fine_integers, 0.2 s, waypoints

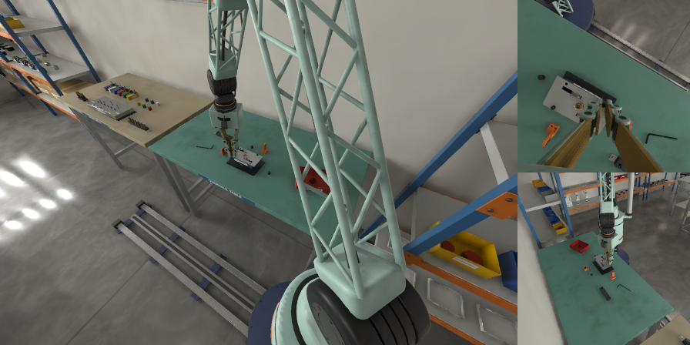R 742 62 79, 0 -1 -100, 50 86 0, 8. Base. Head -21 48. Camera 54 182 686, 63 -24 -74, -35 -94 0
74237,6197,7881,8185,30289,-82,801,0,0,0,-3593,8343

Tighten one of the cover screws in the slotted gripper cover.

74230,6204,7876,11634,29144,-20,0,0,-5,-1,-3592,8341
